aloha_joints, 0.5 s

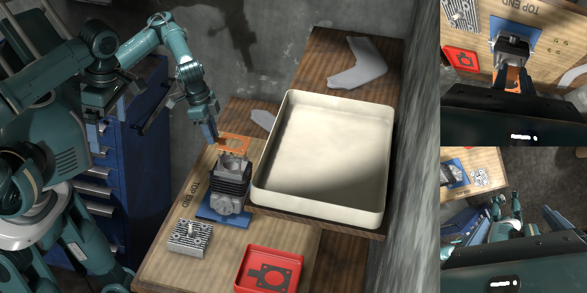R joints 164 32 -117 89 -31 110 -128, 311 -167 527, 0 0 -100, 0 -100 0, 110. L joints 126 67 -112 127 -89 81 60, 410 260 244, 32 0 -95, -1 100 0, 25. Torso joints 422. Base. Camera 799 -1071 1240, -21 77 -60, 96 29 3
[2.190, 1.161, -1.957, 2.224, -1.550, 1.408, 1.048, 0.23, 2.858, 0.560, -2.040, 1.550, -0.538, 1.923, -2.225, 1.00, 0.422, 0.000, 0.000, 0.000]

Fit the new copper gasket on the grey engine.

[2.162, 1.148, -1.964, 2.241, -1.578, 1.383, 1.074, 0.19, 2.858, 0.561, -2.040, 1.550, -0.538, 1.923, -2.225, 1.00, 0.422, 0.000, 0.000, 0.000]
